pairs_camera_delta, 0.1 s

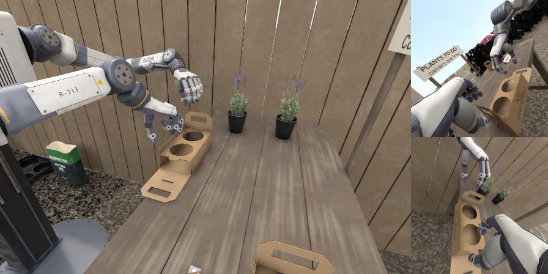R -124 -6 614, 4 86 52, 76 -36 54, 52, tips 15 15 125, 23 81 126, 6 81 126, -10 40 66, -21 39 59. L -67 -136 775, 21 97 8, -40 1 92, 45, tips 15 -17 124, 21 -77 125, 4 -77 125, -12 -78 122, -28 -80 109. Base. Camera 1241, 2 -87 -48

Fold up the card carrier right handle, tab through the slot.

R: position x=-20 y=+7 z=-8 rotation rx=+4.4 ry=+8.3 rz=-2.0 grip=-4 thumb thumb_x=+0 thumb_y=+2 thumb_z=+0 index index_x=+0 index_y=-3 index_z=+0 middle middle_x=+0 middle_y=-3 middle_z=+0 ring ring_x=+0 ring_y=+0 ring_z=+0 little little_x=+1 little_y=-1 little_z=-1 | L: position x=+1 y=+10 z=-20 rotation rx=+8.5 ry=-1.2 rz=+1.4 grip=-1 thumb thumb_x=+0 thumb_y=+0 thumb_z=+0 ring ring_x=+0 ring_y=+0 ring_z=+0 little little_x=+1 little_y=+1 little_z=+1 | base forward=+0 left=+0 turn_left=+0.0
